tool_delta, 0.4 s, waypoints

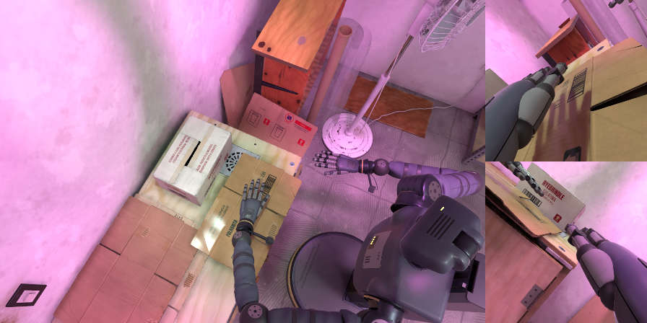R 380 1369 515, -58 81 10, -80 -59 14, 29, tips 55 104 74, 27 143 97, 4 153 102, -18 145 98, -40 123 85. L 56 1351 355, 11 90 42, -22 44 -87, 30, tips 55 -104 75, 26 -144 97, 4 -153 102, -18 -145 98, -40 -123 85. Base. Camera 2161, 0 93 38, 100 0 0

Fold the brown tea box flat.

R488501500500499502499t500500500i500500500m500500500r500500500l500501499 L501524557500500500499t500500499i500500500m500500500r500501500l500501501 B500500500
